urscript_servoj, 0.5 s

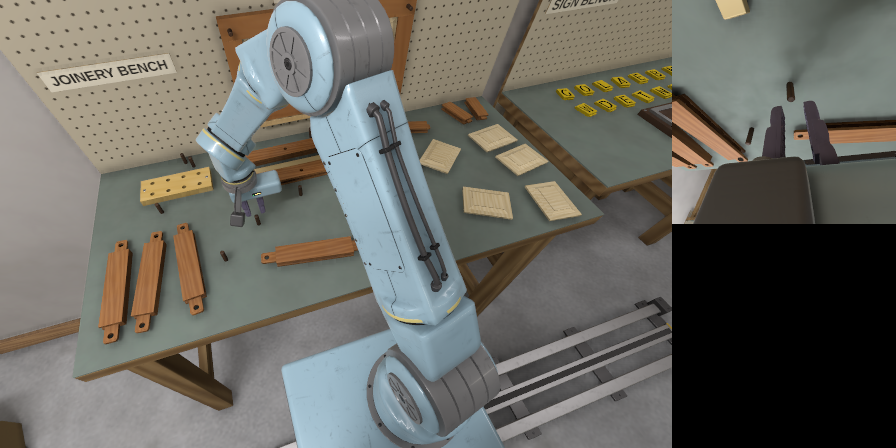R joints -12 35 16 107 -27 47 25, 508 201 61, 0 0 -100, 0 -100 0, 20. Torso joints 506. Base. Camera 10 162 634, 56 -19 -80, -31 -95 0
servoj([-0.2174, 0.6128, 0.2832, 1.8671, -0.4672, 0.8177, 0.4317])
rq_move(183)
set_torso([0.506])
set_base([0.000, 0.000, 0.0000])

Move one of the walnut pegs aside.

servoj([-0.2163, 0.6455, 0.2764, 1.8765, -0.4602, 0.7606, 0.4493])
